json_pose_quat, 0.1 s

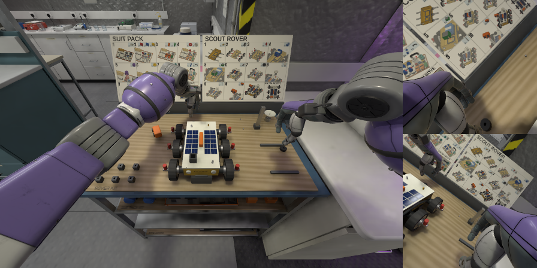R 458 -230 1030, 0 0 -100, 100 2 0, 19, tips 15 24 124, 16 71 125, 7 44 74, -10 40 66. L 707 37 936, -1 -1 -100, -95 31 1, 42, tips 15 -18 124, 24 -75 126, 6 -75 125, -10 -40 66. Base. Head 0 45. Camera 166 0 1322, 71 0 -70, 0 -100 0
{"right": {"position": [0.458, -0.230, 1.030], "rotation": [0.000, -0.701, -0.713, 0.002], "gripper": 0.019, "thumb": [0.015, 0.024, 0.124], "index": [0.016, 0.071, 0.125], "middle": [0.007, 0.044, 0.074], "ring": [-0.010, 0.040, 0.066]}, "left": {"position": [0.707, 0.037, 0.936], "rotation": [0.007, 0.586, -0.810, -0.001], "gripper": 0.042, "thumb": [0.015, -0.018, 0.124], "index": [0.024, -0.075, 0.126], "middle": [0.006, -0.075, 0.125], "ring": [-0.010, -0.040, 0.066]}, "base": [0.000, 0.000, 0.000], "head": [0.001, 0.780]}

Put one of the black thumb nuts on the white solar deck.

{"left": {"position": [0.709, 0.037, 0.901], "rotation": [0.002, 0.608, -0.794, -0.001]}}
